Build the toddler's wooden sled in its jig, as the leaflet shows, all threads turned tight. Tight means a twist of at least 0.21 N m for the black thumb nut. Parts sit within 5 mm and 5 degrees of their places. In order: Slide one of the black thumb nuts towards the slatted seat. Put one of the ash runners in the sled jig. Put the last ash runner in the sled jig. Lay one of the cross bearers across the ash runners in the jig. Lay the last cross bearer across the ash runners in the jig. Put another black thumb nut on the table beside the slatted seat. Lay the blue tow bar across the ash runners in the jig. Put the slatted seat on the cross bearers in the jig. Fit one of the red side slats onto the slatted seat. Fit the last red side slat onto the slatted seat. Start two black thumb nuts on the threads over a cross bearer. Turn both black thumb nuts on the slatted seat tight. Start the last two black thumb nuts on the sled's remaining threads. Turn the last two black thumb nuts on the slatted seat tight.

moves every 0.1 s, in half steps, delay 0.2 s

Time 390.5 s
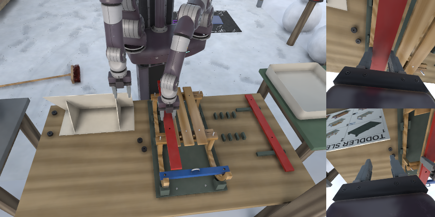C549 R457679426500600500599500511052e460554445 L506704411501600500599499512044e527599458

L473510492
L491504498
hold
hold
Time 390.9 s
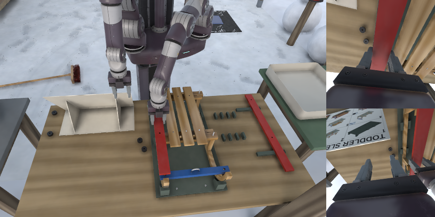C549 R457679426500600500599500511052e460554445 L499706409500600500599500512044e523604457

hold
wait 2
R505498504 L503498502
hold
hold
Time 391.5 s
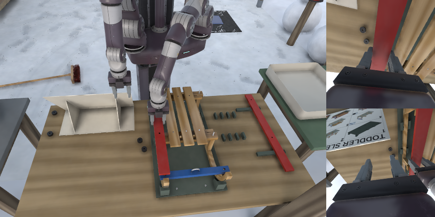C549 R457679426500600500599500511052e460554445 L499706409500600500599500512044e523604457

hold
hold
L503500502501500498500
L507504501503500500500
L508506499
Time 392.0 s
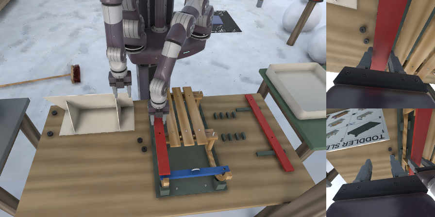C549 R458679426500600500599500511052e460554445 L499706409500600500599500512044e523604457

L506506499
L502508501
L500508503
L500508503
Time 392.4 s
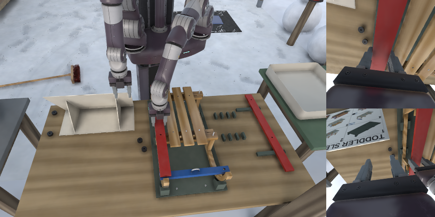C549 R458679426500600500599500511052e460554445 L500709408500600501599500512044e523606456

L502508501
L502508501
L500508503
L502508504
